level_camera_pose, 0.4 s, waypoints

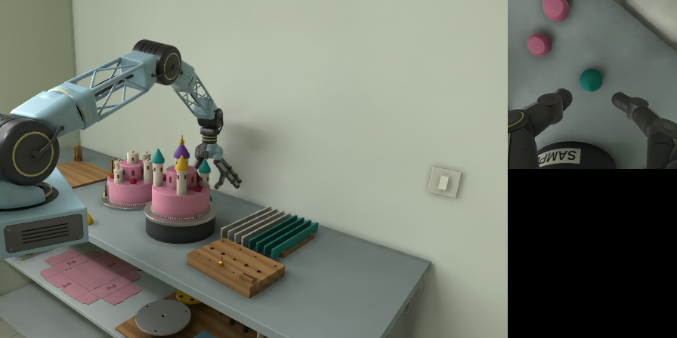R -154 578 1642, 0 100 0, 99 0 -10, 52, tips 0 -39 176, 30 125 157, 0 36 179, -30 125 157. Base. Camera 658, 2 29 96, 100 -6 0
R462645660500600500599500490052t500500500i500500500m500500500r500500500 B500500500

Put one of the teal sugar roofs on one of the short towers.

R461654661500600500599500490052r500499501
